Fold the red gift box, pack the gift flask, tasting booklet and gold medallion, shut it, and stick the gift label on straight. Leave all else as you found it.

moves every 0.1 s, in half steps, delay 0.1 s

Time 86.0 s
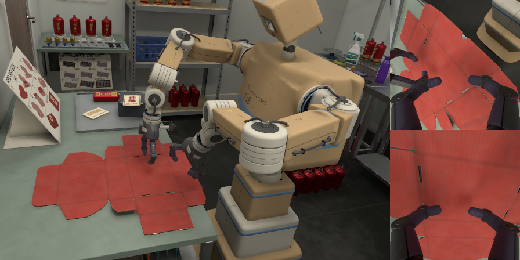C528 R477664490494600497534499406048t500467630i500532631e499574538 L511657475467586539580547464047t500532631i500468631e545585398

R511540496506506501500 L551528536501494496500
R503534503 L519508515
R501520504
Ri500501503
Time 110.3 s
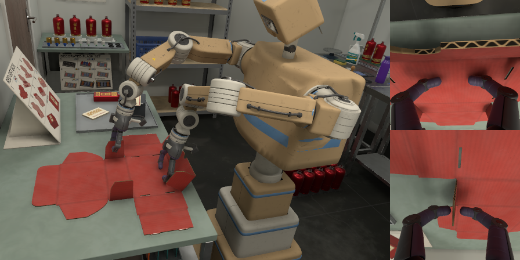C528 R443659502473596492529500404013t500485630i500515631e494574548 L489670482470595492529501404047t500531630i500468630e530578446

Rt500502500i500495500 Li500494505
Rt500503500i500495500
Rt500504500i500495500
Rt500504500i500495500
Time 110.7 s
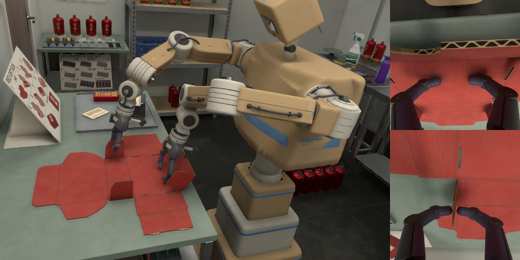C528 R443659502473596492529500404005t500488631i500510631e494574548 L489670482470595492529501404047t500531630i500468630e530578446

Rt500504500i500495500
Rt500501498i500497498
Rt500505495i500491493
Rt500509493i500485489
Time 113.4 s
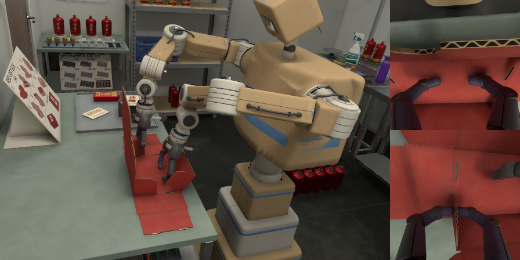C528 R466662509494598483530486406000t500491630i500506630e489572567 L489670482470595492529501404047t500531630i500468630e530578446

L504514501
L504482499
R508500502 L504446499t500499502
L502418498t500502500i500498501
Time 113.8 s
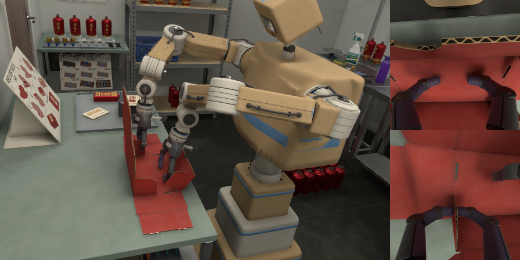C528 R466662509494598484530486406000t500491630i500506630e489572567 L489665483470595492529500404050t500529632i500463636e531575446

L504408499t500503499i500504496
L504404499i500505495e516426500
L506412493502498498500i500504496e522418495
L512442464522480495500t500501500e518448430
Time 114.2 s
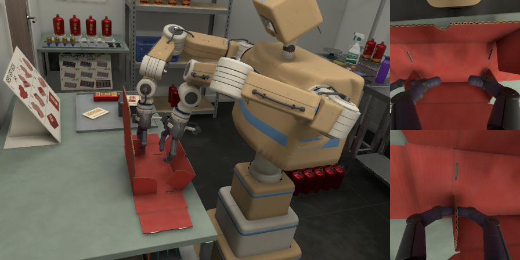C528 R467662510494598484530486406000t500491630i500506630e489572567 L490646482470595492530501405048t500532631i500467631e534560445

L519474433545460492500t500500499e515496358
L523494413556452490500e527530326
L526496412557450490500e547544328
L525496415557448490500e567552337
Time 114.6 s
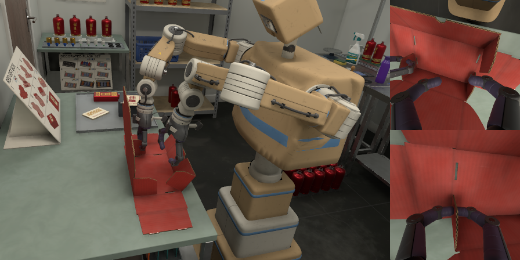C528 R467662509494599484530486406000t500491630i500506630e489572567 L494643467475595517559529424047t500532630i500468631e540562412

L524500421556450488500e579566356
L520508431557452484500e581578385
L513516443556456480500e573576410
L505524458557460474500e560570442
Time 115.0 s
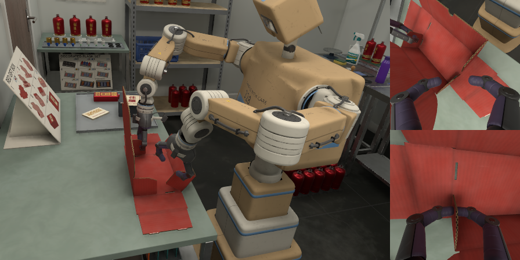C528 R467662509494599484530486406000t500491630i500506630e489572567 L497644453474585546583544466047t500532630i500468631e556576386

L501528469558462472500
L497532475558462470500
L497534477558462470500
L498534479558462470500
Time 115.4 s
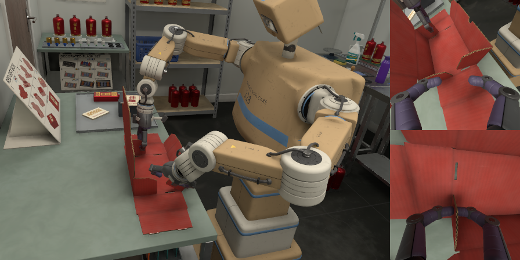C528 R467662509494599484530486406000t500491630i500506630e489572567 L496651447475566571596528508047t500532630i500468631e566591379

L500532480556466471500
L501520488535478483500
hold
L502498502502498500500
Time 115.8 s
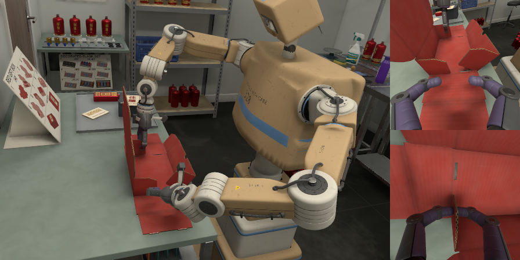C528 R467662509494599484530486406000t500491630i500506630e489572567 L496655445470550581595510529047t500532630i500468631e571600378

hold
Lt500501501
Lt500509505i500491505
Lt500530509i500468511
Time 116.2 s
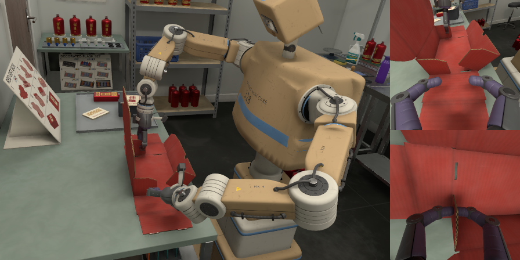C528 R467662509494599484530486406000t500491630i500506630e489572567 L496655445470550581595510529052t500535632i500466632e572600378

Lt500553502i500444504
Lt500553494i500443493
Lt500538488i500463489
Lt500518490i500481490
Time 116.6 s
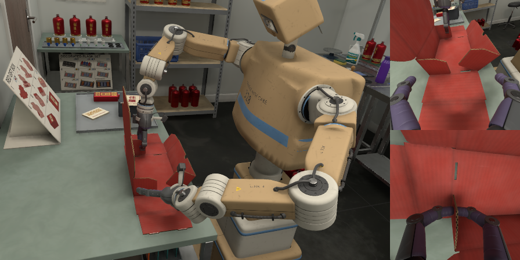C528 R467662509494599484530486406000t500491630i500506630e489572567 L496655445470550581595510529126t500595631i500405633e572600378

Lt500507495i500493495
hold
L500502508
L491530531
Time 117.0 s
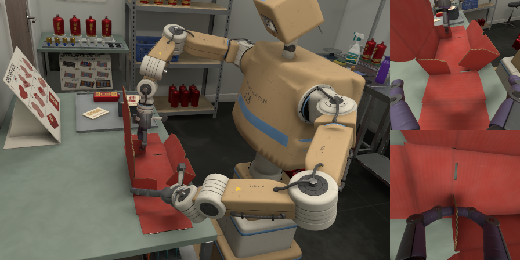C528 R467662509494599484530486406000t500491630i500506630e489572567 L496655445470550581595510529126t500602626i500398629e571600378

L482556551500502500500
L481550557
L484528552
L488510544
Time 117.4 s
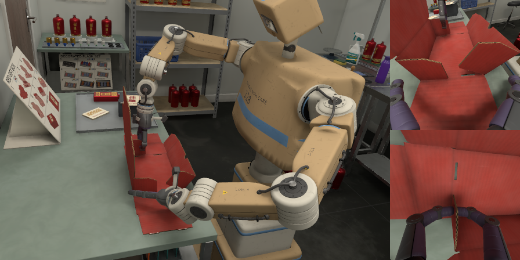C528 R467662509494599484530486406000t500491630i500506630e489572567 L492665456471550582596510528126t500602626i500398629e565607385

L491502541
L494498525
L500496510
hold
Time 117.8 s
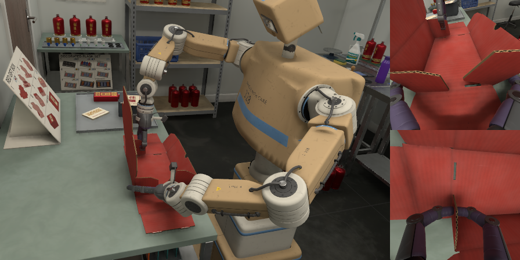C528 R467662509494599484530486406000t500491630i500506630e489572567 L491666461471550582595510528126t500602626i500398629e562608387

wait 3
Rt500510493i500484489 L498496502t500488510
L496494501
L494492501t500488509
L491492502t500499501i500505504
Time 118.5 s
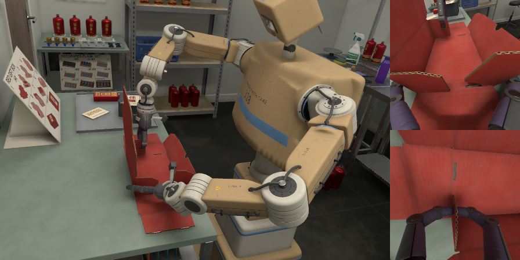C528 R467662509494599484530486406000t500491630i500506630e489572567 L490665461471550582595510528126t500593634i500398629e562608387

Ri500485490 L491492502t500495502i500513509
L493494503t500489505i500521513
L495496503t500486507i500519512
L499498504t500485508i500518510
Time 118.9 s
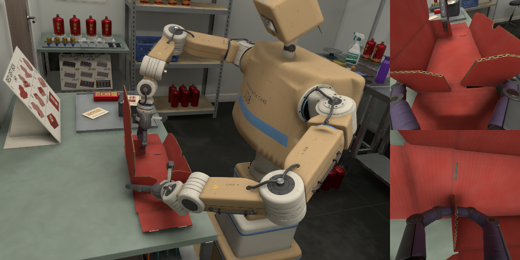C528 R467662509494599484530486406000t500491630i500506630e489572567 L488664460471550582595510528126t500588636i500407635e561608388

Rt500510493 Li500516508
L503498505t500483508i500522508
L503498505i500521508
Lt500484507
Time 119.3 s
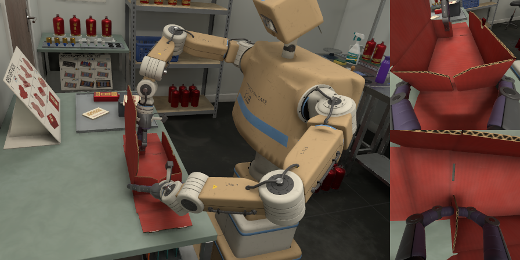C528 R467663509494598484530486406000t500491630i500506630e489572567 L488665460470550582595510528126t500583640i500413638e561608388

Rt500507495i500488493 Li500518508
Rt500503499i500496498 Lt500484507
Rt500499500i500501500
Rt500497500i500503500
Rt500495500i500505500
Rt500484500i500518499
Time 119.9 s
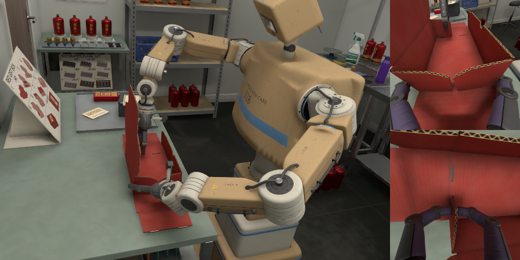C528 R467662509494598483530486406005t500487630i500508631e489572568 L488665461471550582596510528126t500582641i500412637e560608388

Rt500474502i500524500
Rt500483501
Rt500493500i500511500
hold
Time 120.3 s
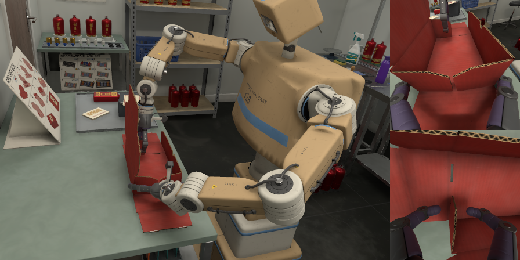C528 R467662509494598483530486406048t500466632i500531631e489572568 L488665461471550582596510528126t500582641i500412637e560608388

R505494505498502498500
R515480514493512492500t500501499
R528466523488522489500 Lt500484506i500518507
R533462528485528486500t500501499
